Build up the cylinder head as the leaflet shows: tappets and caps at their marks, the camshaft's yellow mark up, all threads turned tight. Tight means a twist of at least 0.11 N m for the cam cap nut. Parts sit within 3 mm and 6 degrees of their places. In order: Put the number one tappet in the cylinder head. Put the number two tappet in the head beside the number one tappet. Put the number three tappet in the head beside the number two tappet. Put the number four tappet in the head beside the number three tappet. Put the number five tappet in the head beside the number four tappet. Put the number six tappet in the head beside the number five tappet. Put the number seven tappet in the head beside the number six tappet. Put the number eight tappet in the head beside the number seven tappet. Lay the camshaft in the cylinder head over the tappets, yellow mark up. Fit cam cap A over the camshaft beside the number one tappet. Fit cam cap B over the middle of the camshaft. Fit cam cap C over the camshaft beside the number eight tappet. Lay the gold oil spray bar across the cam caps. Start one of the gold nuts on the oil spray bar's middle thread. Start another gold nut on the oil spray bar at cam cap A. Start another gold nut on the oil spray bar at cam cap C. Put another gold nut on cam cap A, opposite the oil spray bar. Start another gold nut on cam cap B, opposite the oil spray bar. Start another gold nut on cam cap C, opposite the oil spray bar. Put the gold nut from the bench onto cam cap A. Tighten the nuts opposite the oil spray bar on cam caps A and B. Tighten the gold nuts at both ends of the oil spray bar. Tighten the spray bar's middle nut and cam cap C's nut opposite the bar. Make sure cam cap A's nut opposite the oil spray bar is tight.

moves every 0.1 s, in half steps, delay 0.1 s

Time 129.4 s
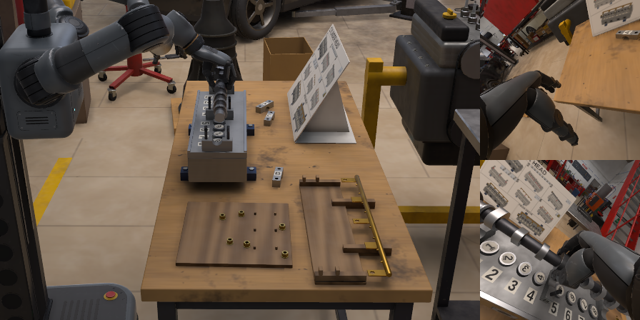C527 R489669698512599500599488499016t517529623i525565624m506557624r487542557e449601610 L440681813500600500423500436096t517513622i529394623m506393625r482393621e339604780

R496512499e505510503
Re500500502
hold
R496484499500500500500
hold
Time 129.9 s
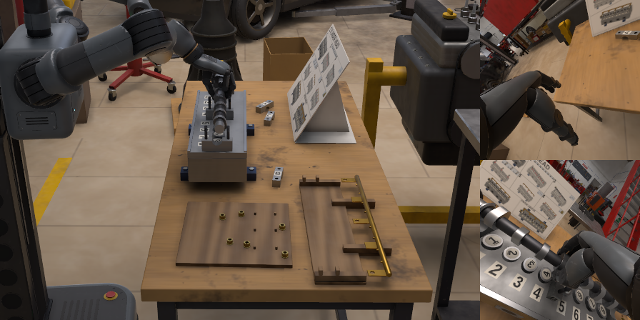C527 R489672698511599500599489499016t517529623i525565624m506557624r487542557e450602610 L440681812500600500423500437096t517513622i529394623m506393625r482393621e339604780

R496488499
R494494499499502494500
R492502500498504488500
R492508500498502490500
R494512499e502504512
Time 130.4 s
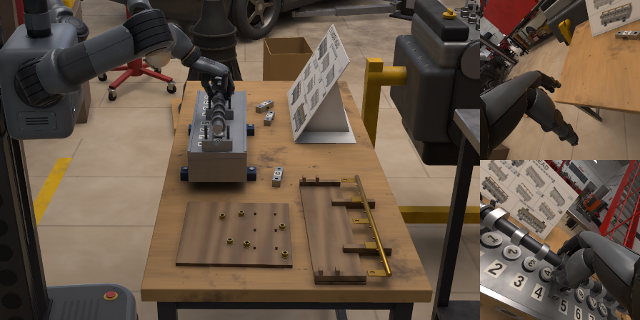C527 R489675698517599499599483497015t517529623i525565624m506557624r487542557e450603612 L440681812500600500423500437096t517513622i529394623m506393625r482393621e339604780

R496512499e502506512
R496510499e502506510
R497506496e503508504
R496502499e502506502
R496498499e499500506
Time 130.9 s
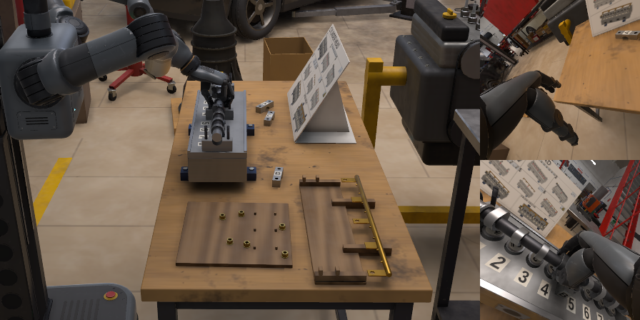C527 R489681698517599498599483497015t517529623i525565624m506557624r487542557e452606613 L440681812500600500423500437096t517513622i529394623m506393625r482393621e339604780

R496498499e499500506
Re501500504
hold
hold
Rt496488500i501507500m500507499r500501499
Rt496483499i501506499
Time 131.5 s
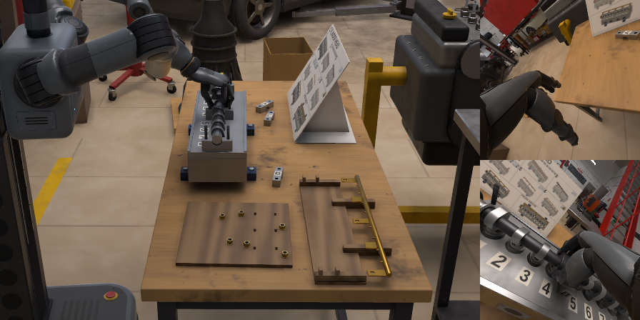C527 R489681698517599498599483497015t517529623i525565624m506557624r487542557e452606614 L440681812500600500423500437096t517513622i529394623m506393625r482393621e339604780

Rt496483499i501506499m500507499
Ri501508500m500507499
R498512498t500500501i501506501m500506499
Rt501506501i500503501m500507499
Rm500509501
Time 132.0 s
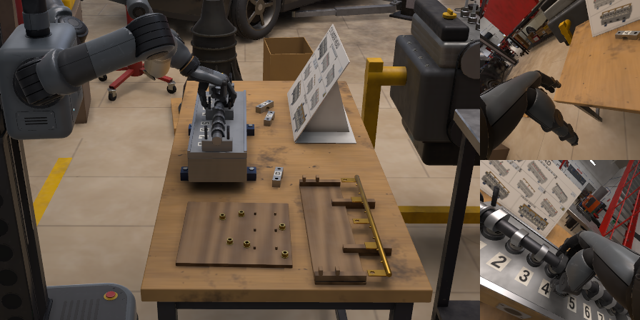C527 R488681698517598499598483497043t513514622i526576624m506569623r486543556e452606614 L440681812500600500423500437096t517513622i529394623m506393625r482393621e339604780

Rm500506501
Rm500503502
hold
hold
R500476500
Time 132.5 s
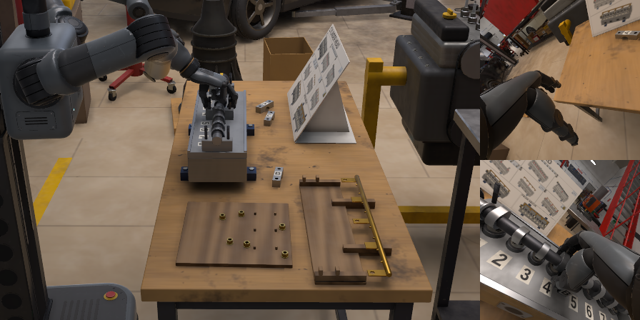C527 R488682698517599499598483497041t514519623i526576625m506576625r486543556e452606614 L440681812500600500423500437096t517513622i529394623m506393625r482393621e339604780

R500448500e488472490
R501424496500488500500t500500501e480462471
R504410491500474502500e474462444
R514402477499458506500e467470417
R524404458500448508500e459480400
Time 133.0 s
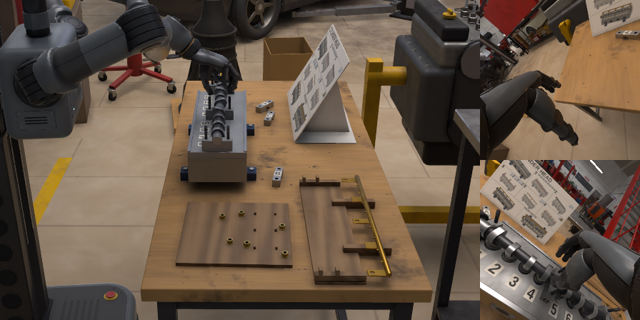C527 R490661696515599501598485516041t514519624i526576625m506576625r486543556e446598602 L440681812500600500423500437096t517513622i529394623m506393625r482393621e339604780

R531422445500446508500
R536446437499450506500
R538470435497452505500
R536486435497454505500
R537496439497458505500
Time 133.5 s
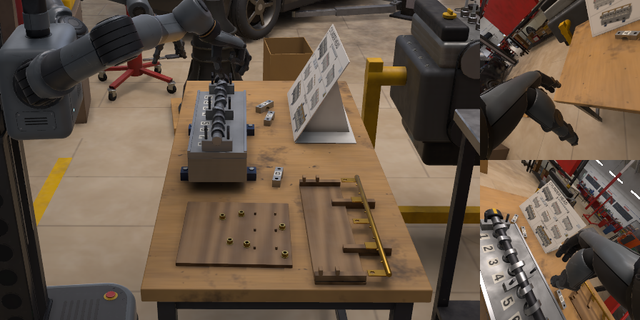C527 R498648679508600505581491559041t514519624i526576625m506576625r486543556e436600580 L440681812500600500423500437096t517513622i529394623m506393625r482393621e339604780

R535504442497460505500
R533510442496460503500
R533514440496462503500e496520482
R534520438495462503500e504522489
R534524438495460503500e511528494
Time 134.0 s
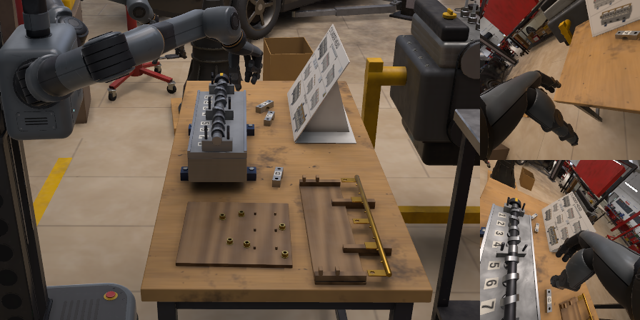C527 R507651663503600503554496584041t514519624i526576625m506576625r486543556e435606573 L440681812500600500423500437096t517513622i529394623m506393625r482393621e339604780

R534528438495462503500e514530497
R533530442496466501500e515528501
R527526454496476501500
R519518465496484501500
R509508482498492500500
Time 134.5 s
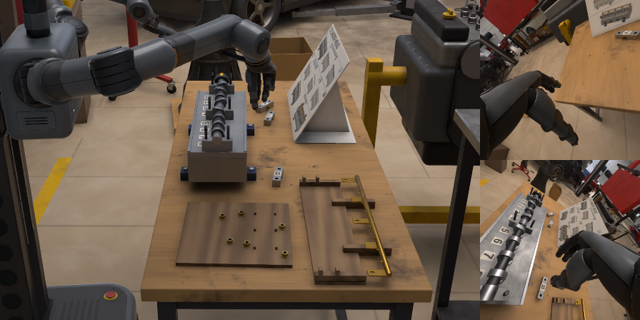C527 R515658649500600500530500595041t514519624i526576625m506576625r486543556e438613573 L440681812500600500423500437096t517513622i529394623m506393625r482393621e339604780

R501502496
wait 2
Lm500501500
Lm500515500r501508501
Lm500547486r503537497
R500500498 Li500501500m500555466r505562472
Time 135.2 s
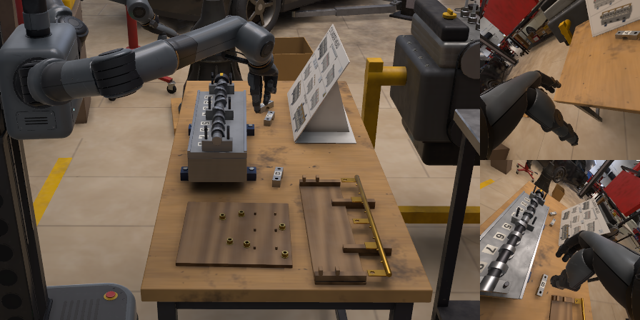C527 R515658648500600500529500596041t514519624i526576625m506576625r486543556e438613573 L440681812500600500423500437096t517513622i529394623m506403625r483399622e339604780

Lm500542454r504555453
R500500500 Lm500518465r501527452
hold
hold
Lr500500497
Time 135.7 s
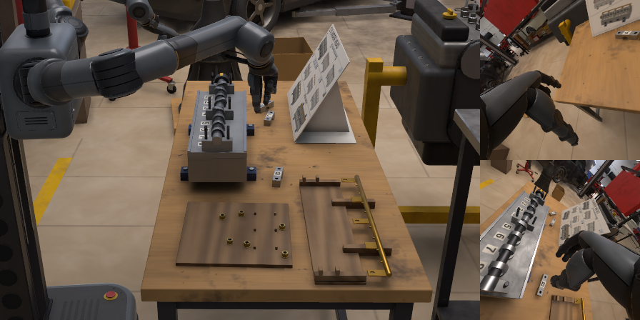C527 R515659648500600500529500596041t514519624i526576625m506576625r486543556e438613573 L440681812500600500423500437071t517513622i529395624m506456576r487460569e339604780

Lm500500499
L504500497497498496500r500500499
L509498494493494495500
L514498489490492492500
L521498485485488489500
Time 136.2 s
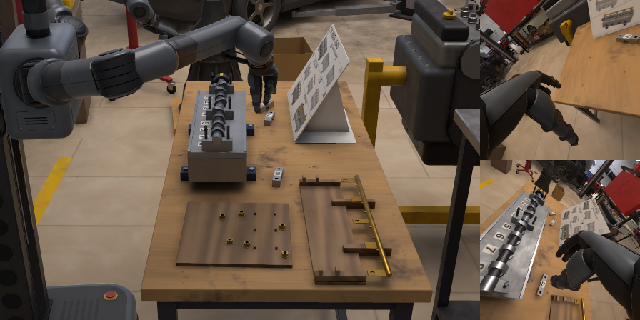C527 R515659648500600500529500596041t514519624i526576625m506576625r486543556e438613573 L442680811504600496425500434071t517513622i529395624m506456575r487460567e339604780

L527496482481484486500
L534494479478482482500
L540492475473478479500
L543488473467474478500
L547486472462470475500
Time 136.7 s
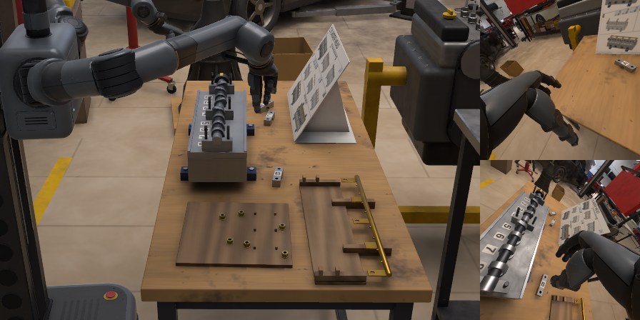C527 R515659648500600500529500596041t514519624i526576625m506576625r486543556e438613573 L452678804523594475439494421071t517513622i529395624m506456575r487460567e342606783

L551482471458466474500
L555478470452464473500
L559474471447460472500
L560472473443456473500
L561470477437454472500
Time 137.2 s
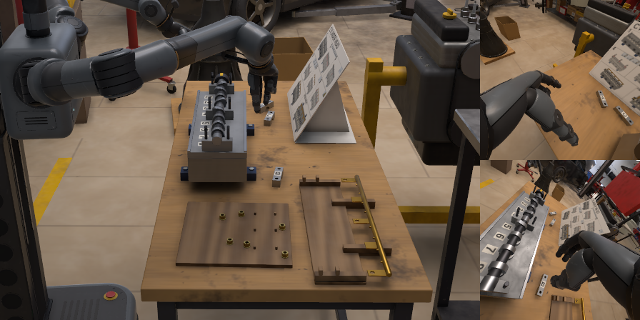C527 R515659648500600500529500596041t514519624i526576625m506576625r486543556e438613573 L469671795558566451465466413071t517513622i529395624m506456575r487460567e348608787

L561468481431452473500
L560468486427450474500
L557468490424448477500
L555470497418448478500
L553474501414446479500
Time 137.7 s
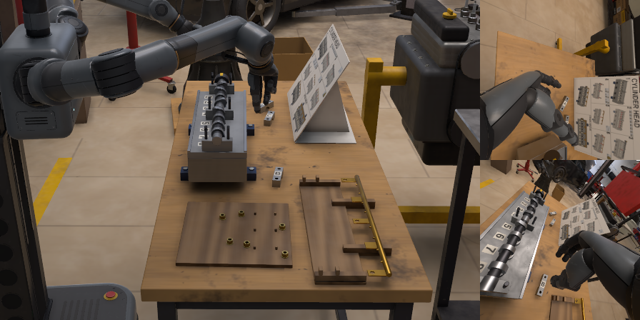C527 R515659648500600500529500596041t514519624i526576625m506576625r486543556e438613573 L486660792590514459487417445071t517513622i529395624m506456575r487460567e355610791

L550478506410444482500
L547486509407444484500
L543494512403446485500
L541500512401446488500
L537508513400444490500
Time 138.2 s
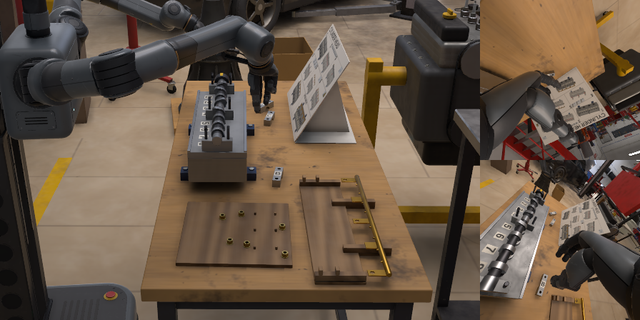C527 R515659648500600500529500596041t514519624i526576625m506576625r486543556e438613573 L500656796598486513483405525071t517513622i529395624m506456575r487460567e365614794

L535516509398444490500
L532522506398446492500
L529528502398446492500
L526534499398446492500
L525538495399446494500e536520505
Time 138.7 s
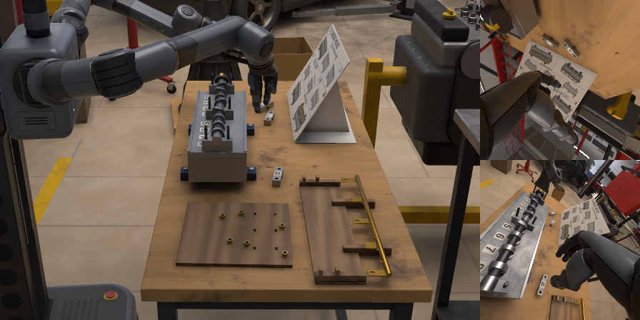C527 R515659648500600500529500596041t514519624i526576625m506576625r486543556e438613573 L507664800577520561449463577071t517513622i529395624m506456575r487460567e375619796

L525538491401448494500e537516503
L523538483405448493500e535514501
L521542481407448495500
L520542479409448496500
L520540479414448497500
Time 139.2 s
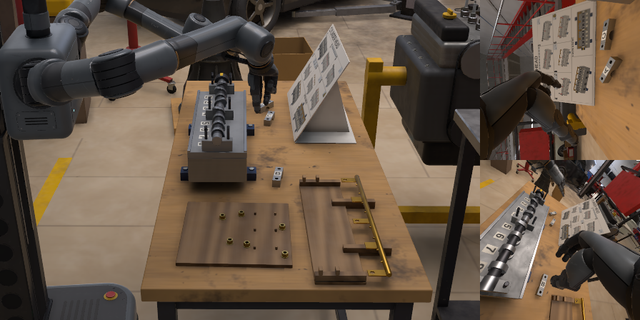C527 R515659648500600500529500596041t514519624i526576625m506576625r486543556e438613573 L513678795549572549415527545071t517513622i529395624m506456575r487460567e384624797

L518538478418450497500e532514497
L518536478422450498500e532508495
L516534478428450498500
L514534479434452499500
L512532481438454498500e525512495
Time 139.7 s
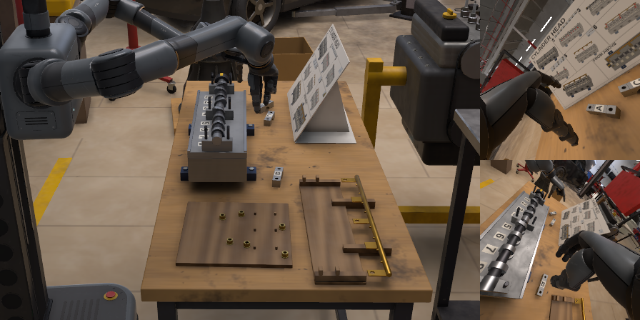C527 R515659648500600500529500596041t514519624i526576625m506576625r486543556e438613573 L517688788536593507410537477071t517513622i529395624m506456575r487460567e392629796

L510530482443456500500
L511528483449458500500
L507528484455462501500
L505524487459466500500e514512497
L504522489465468501500e517504494
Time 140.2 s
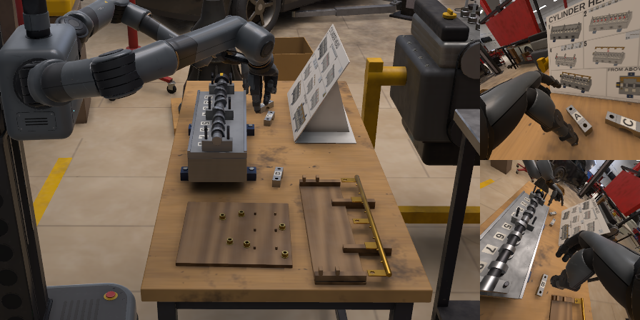C527 R515658648500600500529500596041t514519624i526576625m506576625r486543556e438613573 L520696783539589477428514432071t517513622i529395624m506456575r487460567e397632795

L504520491472472502500
L502518491476476501500
L503514493480480500500
L501510496484484501500
L500508498490488502500
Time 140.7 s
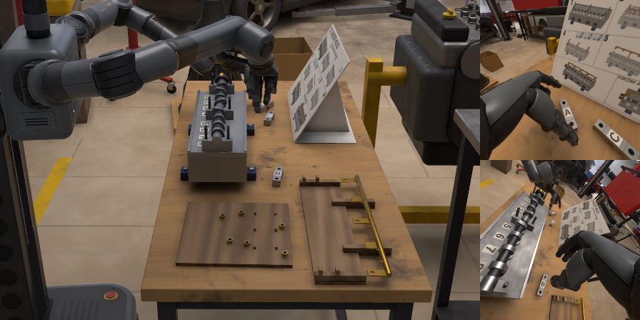C527 R515658648500600500529500596041t514519624i526576625m506576625r486543556e438614573 L521701780544583466444496417071t517513622i529395624m506456575r487460567e400634794

L500504498494494501500
hold
hold
L503494495502500498500
L505488493499500496500
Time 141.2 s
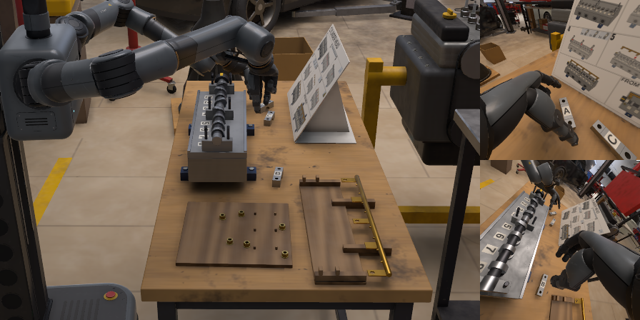C527 R515659648500600500529500596041t514519624i526576625m506576625r486543556e438614573 L521701780545582466447494416071t517513622i529395624m506456575r487460567e401634794

L503490495
L502496500
hold
hold
L504518499
L508536500e515514495
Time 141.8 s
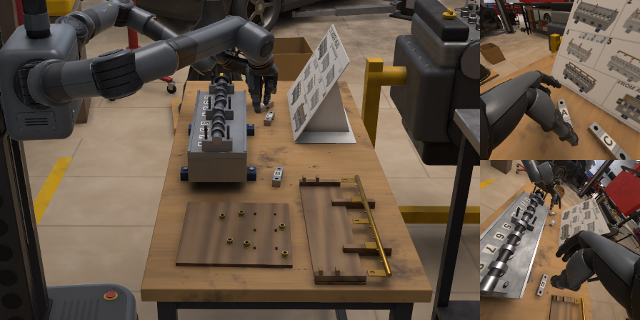C527 R515659648500600500529500596041t514519624i526576625m506576625r486543556e438614573 L522700779546582465447494416071t517513622i529395624m506456575r487460567e401635794

L506544499e515516495
L502538502502498500500
L498534500
L500524500500500500500
L500514500
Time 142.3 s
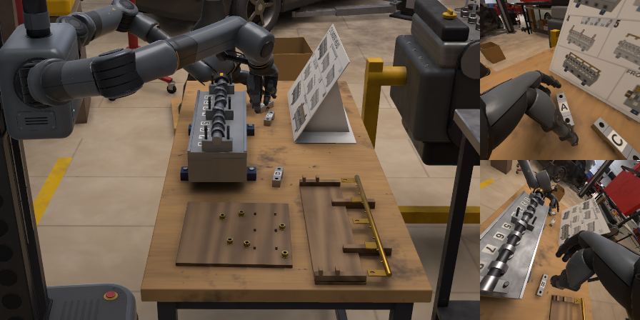C527 R515659648500600500529500596041t514519624i526576625m506576625r486543556e438613573 L523710779546582466447494415071t517513622i529395624m506456575r487460567e404640792

hold
hold
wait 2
Lt500497501i499508502
Lt500492502i499513502
Lt500488502i499515501
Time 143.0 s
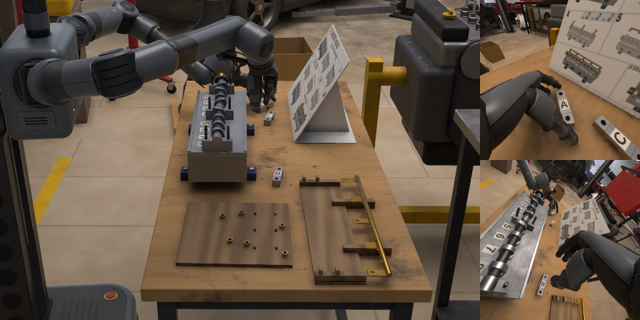C527 R515659648500600500529500596041t514519624i526576625m506576625r486543556e438613573 L523711779546582466447494415064t517510623i528402625m506456575r487460567e404640792

Lt500490501i499511500
Lt500489500i500497500
Lt500497501i500502501r500500499
Lt500491502i499512501m500500497r500500497
Lt501486502i498524500
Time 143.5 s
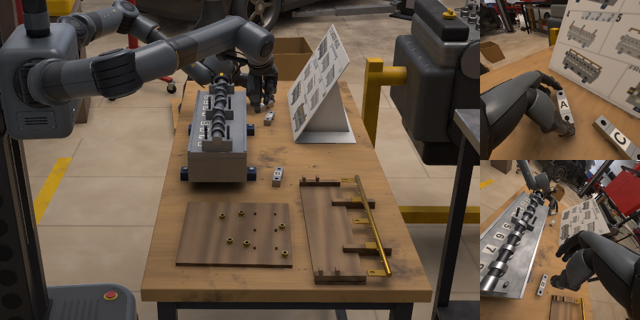C527 R515659648500600500529500596041t514519624i526576625m506576625r486543556e438613573 L523711779546582466447494415052t516501624i528409626m506456574r487460566e404640792

Lt501483501i498520499m500500497r500500497
Lm500500497r500500497
Lt502482501i499517499m500500497r500500497
Lm500500497r500500497
Lm500500497r500500497
L500496500
L500474500m500500497r500499497
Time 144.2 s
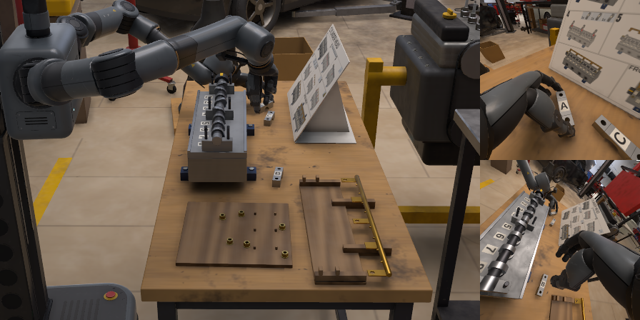C527 R515659648500600500529500596041t514519624i526576625m506576625r486543556e438613573 L523711779546582466447494415051t516501624i527411626m506456568r487460560e404640792

L500448498500502500500
L492424491500510500500t503482501m500500497
L482410481500520500500m500499498r500499499
L469402468500534500500
L456402456500544500500
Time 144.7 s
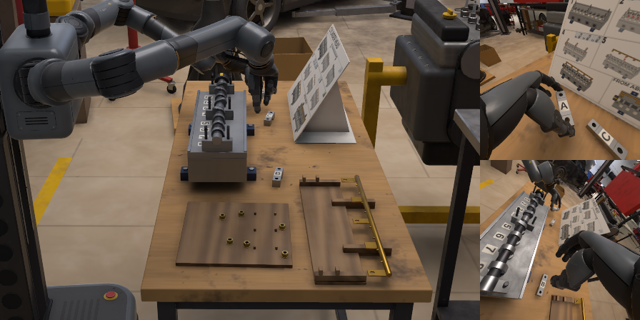C527 R515659648500600500529500596041t514519624i526576625m506576625r486543556e438613573 L520694776542582461438494422051t516501624i527411626m506455564r487458557e397629795

L449406449500548500500
L446414444500548500500
L445422440500550500500
L445428440500550500500
L442434436500548502500
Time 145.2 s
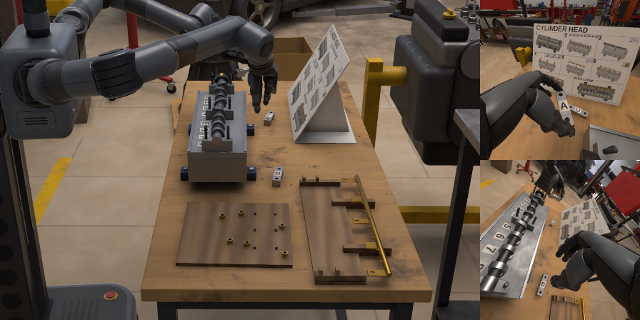C527 R515659648500600500529500596041t514519624i526576625m506576625r486543556e438613573 L505670761522582447410495456051t516501624i527411626m506455564r487458557e383618795

L439442433500544502500
L442460436500536500500t504483501r500499500
L448480447500528500500
L466508464500520502500
L482526481498514502500
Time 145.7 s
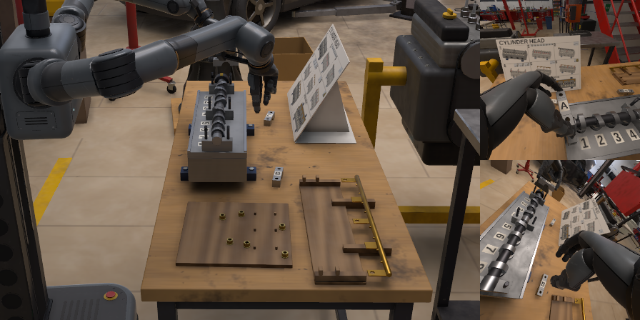C527 R515658648500600500529500596041t514519624i526576625m506576625r486543556e438613573 L489660745504583444401496488051t517501624i527411626m506455564r486457557e376614795

L494522493
hold
hold
hold
L502502500
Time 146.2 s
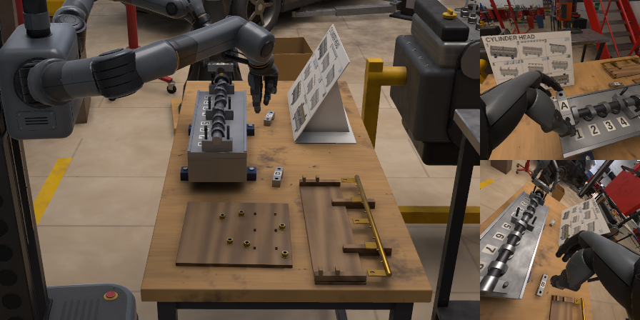C527 R515659648500600500529500596041t514519624i526576625m506576625r486543556e438613573 L488663744500582443400495492051t517501624i527411626m506455564r486457557e377615795

L504508501
L502510502
L500510500
L500514500t501482501
L500516500
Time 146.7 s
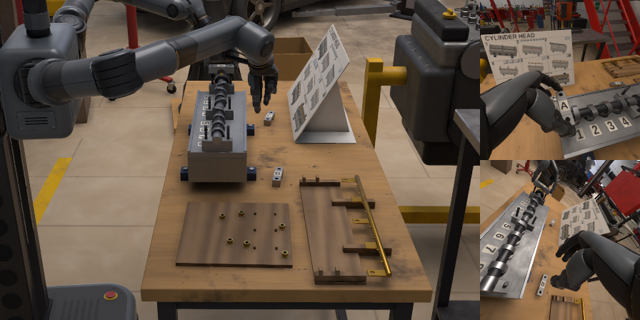C527 R515659648500600500529500596041t514519624i526576625m506576625r486543556e438613573 L489666744500582443400495492051t517501624i527411626m506455564r486457557e378615795

L500510500
hold
hold
hold
hold
L500516500
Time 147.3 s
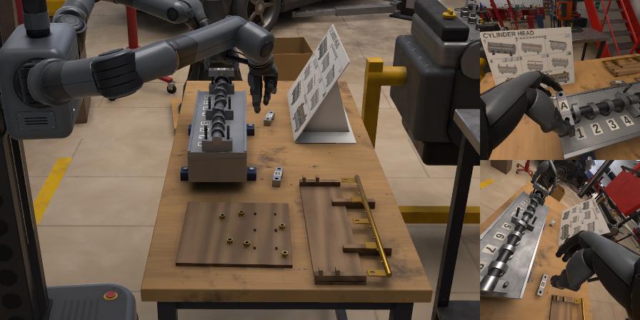C527 R515659648500600500529500596041t514519624i526576625m506576625r486543556e438613573 L489668744500582443400495492051t516501624i527411626m506455564r486457557e378616795

L500530500
L498530500
L498522500500500498500
L500514500t503483502
L500508500
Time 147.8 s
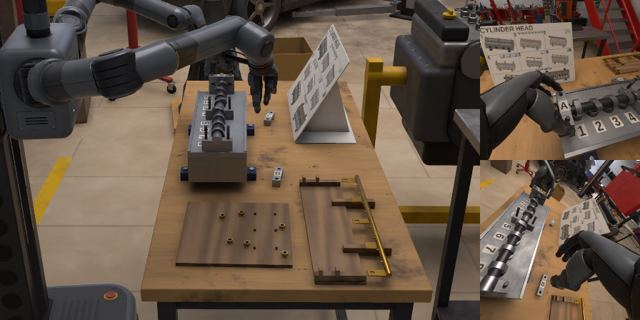C527 R515659648500600500529500596041t514519624i526576625m506576625r486543556e438613573 L489674744501582443400496492051t516501624i527411626m506455564r486457557e379617796

hold
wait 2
L500500500t501491501i499509500
L500502500t499500500i500501500
Lt500501500i500499500
Lt500502500i500499500
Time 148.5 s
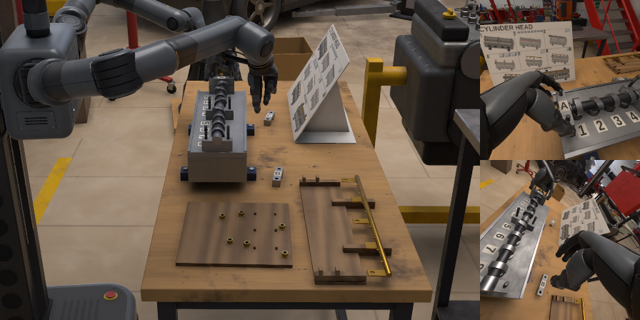C527 R515659648500600500529500596041t514519624i526576625m506576625r486543556e438613573 L489675744501582443400496492053t516502624i528410625m506455564r486457557e379617796

Lt500502500i500498500
Lt500502500i500497500
Lt501506498i501491500m500501504r500501504
Lt501507498i501490499m500500506r500502506
Rt500498500i500502501m500499499 Li501491498m500500506r500502507
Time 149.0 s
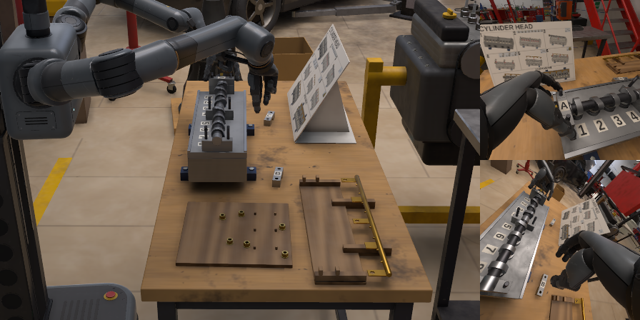C527 R515659648500600500529500596041t514519624i526576625m506576625r486543556e438613573 L489675744501582443400496492062t517507624i528401626m506456566r487458559e379617796

Rt500491501i501509502m500489495r500500501 Lt500504499m500500506r500501506
Rt502483501i502520501m500473477r500499504 Lm500501505r500501504
Rt503476499i502521499m500471464r500497506 Lm500501504
Rt504480498i502519497m500481460r500499506
Rt502486498r500499506
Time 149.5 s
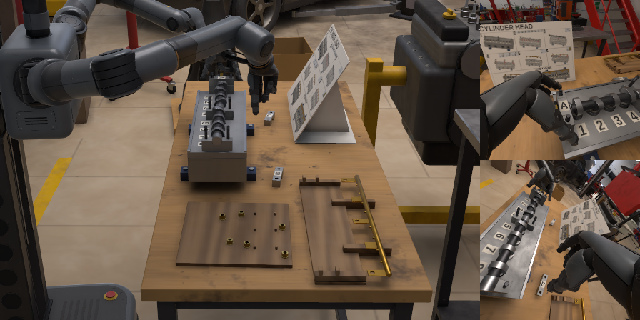C527 R515659648500600500529500596057t516499624i528597626m506547595r487541561e438613573 L489675744501582443400496492068t517513622i529399625m506456574r487460566e379617796

Rt501491498m500498490r500500505
Rm500500496
hold
hold
R508524498m500500499 L500478500
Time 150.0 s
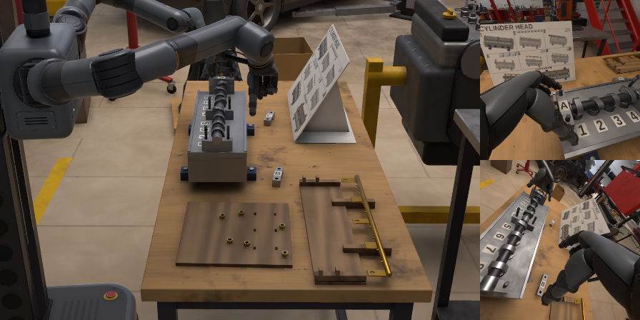C527 R515659648500600500529500596071t517487622i529605624m506544576r487541567e438613573 L489675744501582443400496492068t517513622i529399625m506456575r487460566e379617796

R518550498 L498456500502498502500
R528574498 L498440509511490502500
R535590499500498500500e524534519 L494440520521480502500
R536602499e528538525 L491474535531470504500
R536604499e528546527 L490514549538462506500
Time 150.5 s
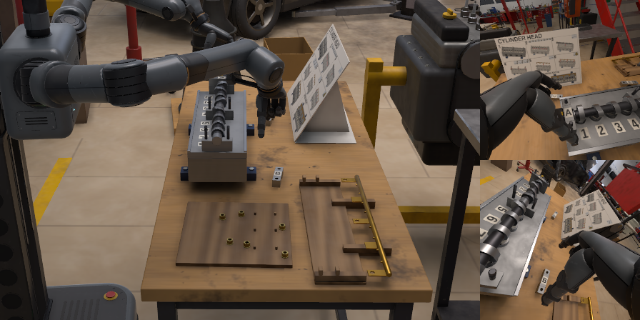C527 R523679647500600500529500596071t517487622i529605624m506544575r487541567e444622578 L488663749507590457403496477068t517513622i529399625m506456575r487460566e374614795

R535594499e524546526 L489542553541458512500
R531580500e519542525 L492552549544456515500
R522560499e515532521 L492552542538460515500e545510501
R516544499 L493550536531466514500
R508522498 L494540530523476512500
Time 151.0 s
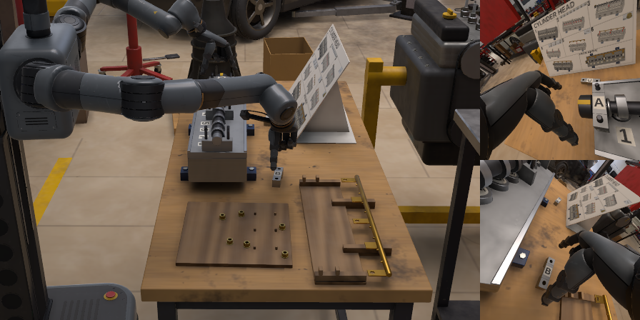C527 R530699647500600500529500596071t517487622i529605624m506544575r487541567e450632584 L485676763505600493418500442068t517513622i529399625m506456575r487460566e382617795

L494534522514486509500
L497518513507492507500
R498498500
hold
hold
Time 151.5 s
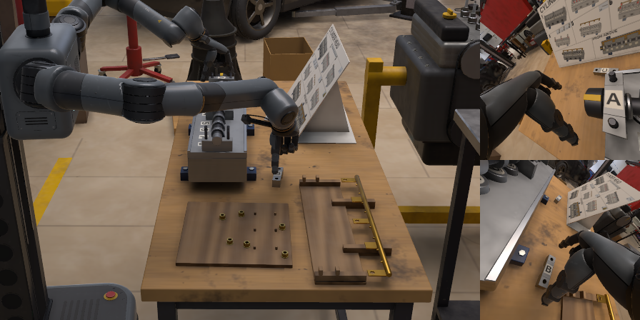C527 R531700647500600500529500596071t517487622i529605624m506544575r487541567e450633584 L485680766500600500423500436068t517513622i529399625m506456575r487460566e386618795

hold
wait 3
R500514500500498500500
R500530502
R500540502
R502538500
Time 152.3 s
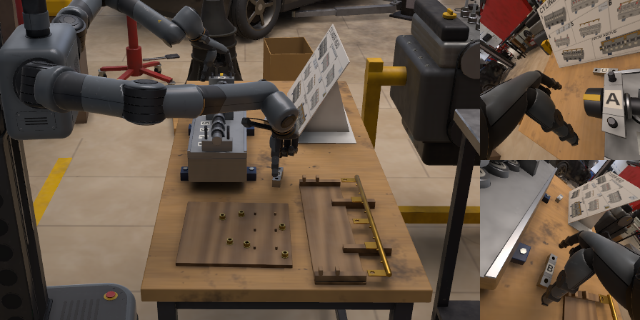C527 R531704647500600500528500596071t517487622i529605624m506544575r487541567e450636585 L485680766500600500423500436068t517513622i529399625m506456575r487460566e386618795

R500532500
R498524500
R500514500
hold
R500500500
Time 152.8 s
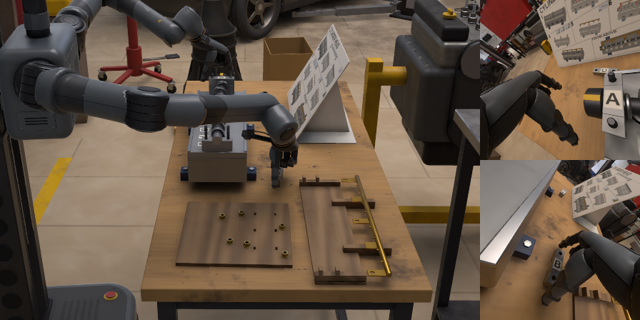C527 R531711647500600500528500596071t517487622i529605624m506544575r487541567e451639586 L485680766500600500423500436068t517513622i529399625m506456575r487460566e386618795

hold
Rt499509502i499493501
Rt500515502i499487501
Rt500517501i499485501
Rt500503501i500497501
Rt500506501i500493501m500500498r500500499
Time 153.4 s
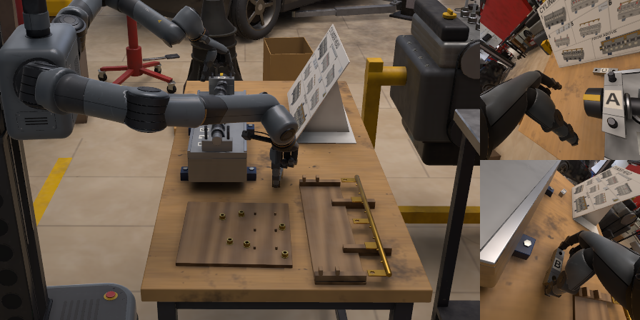C527 R531711647500600500528500596051t517500624i528593625m506544575r487541567e451639586 L485680766500600500423500436068t517513622i529399625m506456575r487460566e386618795

Rt500515501i499485501m500500497r500500497
Rt501520500i499481500m500500497
Ri499482500m500500497r500500497
Rt502519500i498480500m500500497r500500497
Rm500500497
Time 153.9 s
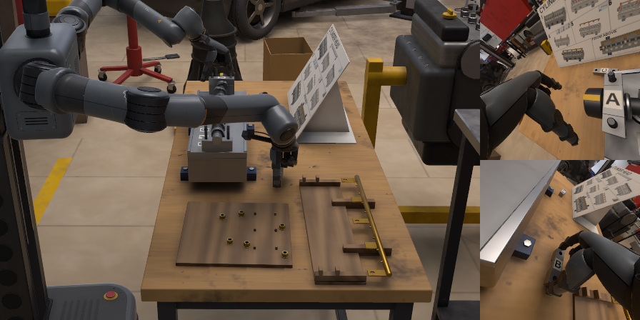C527 R531711647500600500528500596049t515502624i528592626m506544571r487541563e451639586 L485680766500600500423500436068t517513622i529399625m506456575r487460566e386618795

Rt503519500m500500497r500500497
R500496500m500500497
R500474500m500500497r500500497
R498446502500502500500e496466493
R490422510500514500500m500500497r500501498e488442480
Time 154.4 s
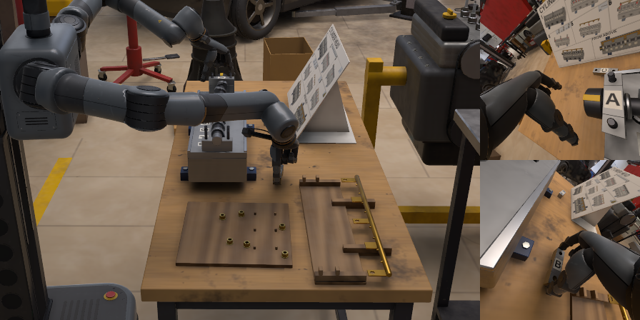C527 R531706648500600500528500596049t516502624i528592626m506544566r487541558e450636585 L485680766500600500423500436068t517513622i529399625m506456575r487460566e386618795

R478412521500528500500
R469418529500536500500
R464428534500540500500m500501499r500501499
R462440534500540500500
R462448534500538502500
